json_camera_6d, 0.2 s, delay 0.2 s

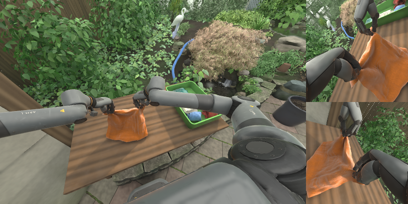R -79 30 646, 0 69 73, -87 -36 34, 1, tips 19 42 122, 25 60 124, 6 59 124, -13 54 121. L -258 62 614, 0 68 73, -47 65 -60, 0, tips 16 -48 120, 24 -55 124, 6 -60 124, -13 -53 121. Base. Camera 682, 0 -68 -73
{"right": {"position": [-0.079, 0.030, 0.646], "rotation": [-0.496, 0.632, -0.595, -0.868, -0.359, 0.342], "gripper": 0.001, "thumb": [0.019, 0.042, 0.122], "index": [0.025, 0.060, 0.124], "middle": [0.006, 0.059, 0.124], "ring": [-0.013, 0.054, 0.121]}, "left": {"position": [-0.258, 0.062, 0.614], "rotation": [0.882, 0.347, -0.318, -0.471, 0.648, -0.599], "gripper": 0.000, "thumb": [0.016, -0.048, 0.120], "index": [0.024, -0.055, 0.124], "middle": [0.006, -0.060, 0.124], "ring": [-0.013, -0.053, 0.121]}, "base": [0.000, 0.000, 0.000]}

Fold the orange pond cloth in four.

{"right": {"position": [-0.079, 0.004, 0.623], "rotation": [-0.470, 0.643, -0.604, -0.883, -0.340, 0.324], "gripper": 0.000, "thumb": [0.020, 0.061, 0.113], "index": [0.024, 0.046, 0.119], "middle": [0.006, 0.053, 0.121], "ring": [-0.013, 0.055, 0.121]}, "left": {"position": [-0.257, 0.041, 0.586], "rotation": [0.911, 0.304, -0.280, -0.413, 0.669, -0.618], "gripper": 0.000, "thumb": [0.019, -0.061, 0.114], "index": [0.023, -0.045, 0.119], "middle": [0.006, -0.052, 0.121], "ring": [-0.013, -0.053, 0.121]}, "base": [0.000, 0.000, 0.000]}
